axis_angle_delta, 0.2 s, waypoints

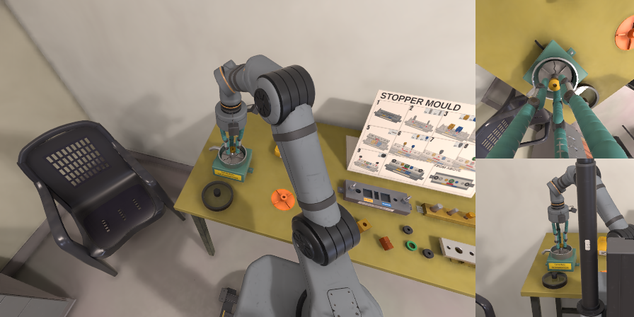R 503 362 959, 0 0 -100, -10 -100 0, 26. Base. Camera 11 191 1586, 58 18 -80, 29 -96 0

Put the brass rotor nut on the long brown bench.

position: 0.2 -2.0 1.3; rotation: -0.01 0.01 -1.00 4.3; gripper: 0.0
